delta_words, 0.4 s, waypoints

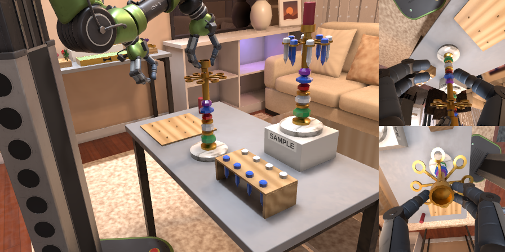R 34 207 1033, -1 100 -1, -89 -1 -46, 37, tips 0 -29 145, 12 26 146, -12 25 146. L -154 269 1069, 31 94 -15, 43 0 90, 36, tips 0 27 129, 12 -26 131, -12 -26 131. Base. Camera 538, -3 39 92, 100 7 0

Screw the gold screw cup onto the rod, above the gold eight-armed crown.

R right 0 cw 28 tipright 1 close 16t500507499i500495499m500495499 L right 0 open 1t500500500i500500500m500500500
